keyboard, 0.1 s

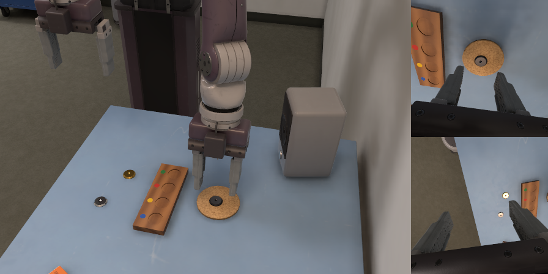R -225 375 658, 0 100 0, 97 0 -24, 94. L 18 528 506, -5 98 -20, 97 0 -23, 52. Camera 585, 0 64 77, 100 0 0

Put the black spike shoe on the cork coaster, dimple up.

L> d1 r18 w4 z3
